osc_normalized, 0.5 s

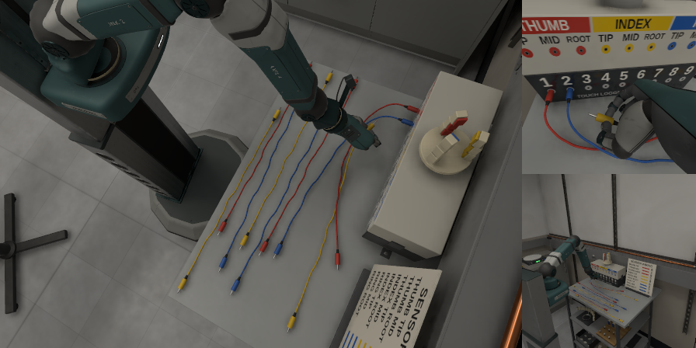R 667 125 61, 21 56 -80, 78 -59 -21, 1, tips 17 34 107, 20 55 108, 7 45 62. Base. Camera 642 -305 945, -22 25 -94, 94 33 -13

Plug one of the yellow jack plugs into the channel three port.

[-0.029, 0.058, 0.089, 0.298, 0.194, -0.394, 1.00, 0.000, 0.000, 0.000, 0.000, 0.000, 0.000, 0.000, 0.000, 0.000, 0.000, 0.000, 0.000]
